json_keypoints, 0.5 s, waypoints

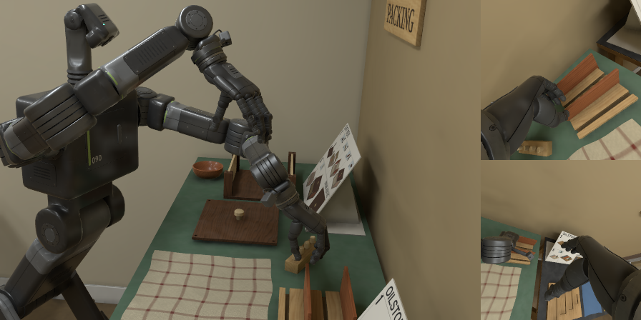R 522 -109 478, 0 0 -100, 100 0 0, 96, tips 15 -12 123, 21 106 124, 4 106 125, -13 107 122, -28 104 102. L 628 48 148, -1 0 -100, -97 -25 2, 20, tips 15 -29 124, 21 -64 126, 4 -64 125, -13 -65 121, -28 -67 109. Base. Camera 994 -1031 766, -43 84 -32, 89 46 3
{"right": {"points": [521.7, -108.7, 597.7, 463.6, -109.3, 477.7, 579.6, -109.2, 477.6], "thumb": [14.9, -12.0, 123.1], "index": [21.1, 105.6, 124.2], "middle": [3.9, 106.3, 125.3], "ring": [-12.5, 106.7, 121.6], "little": [-28.2, 104.4, 102.2]}, "left": {"points": [629.5, 48.7, 268.3, 608.5, 43.2, 148.6, 647.1, 53.2, 148.0], "thumb": [15.2, -29.1, 124.2], "index": [21.3, -64.0, 125.7], "middle": [3.9, -64.0, 125.5], "ring": [-12.6, -64.9, 121.4], "little": [-27.6, -66.5, 109.0]}, "base": [0.0, 0.0, 0.000]}

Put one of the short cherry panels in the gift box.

{"right": {"points": [521.7, -109.8, 597.4, 463.6, -110.3, 477.5, 579.6, -110.3, 477.4]}, "left": {"points": [656.2, 6.1, 239.0, 636.2, 0.4, 119.2, 674.9, 10.3, 118.9], "thumb": [14.5, -29.1, 124.3], "index": [21.2, -64.0, 125.7], "middle": [3.9, -64.1, 125.4], "ring": [-12.6, -65.3, 121.4], "little": [-27.5, -66.4, 108.9]}}
